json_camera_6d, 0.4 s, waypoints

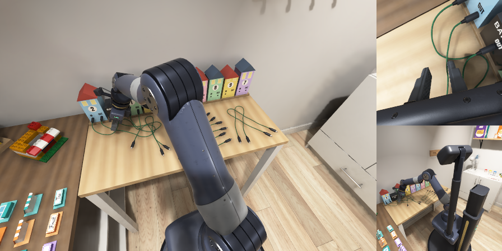R -321 -3 717, -44 64 63, -13 -74 66, 31. Base. Head -16 48. Camera 600, 0 -67 -74
{"arm": {"position": [-0.321, -0.003, 0.717], "rotation": [-0.887, -0.214, -0.409, -0.129, -0.736, 0.664], "gripper": 0.031}, "base": [0.000, 0.000, 0.000], "head": [-0.286, 0.833]}

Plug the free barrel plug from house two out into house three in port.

{"arm": {"position": [-0.280, 0.016, 0.701], "rotation": [-0.591, 0.211, -0.779, -0.752, -0.494, 0.437], "gripper": 0.031}, "base": [0.000, 0.000, 0.000], "head": [-0.275, 0.834]}
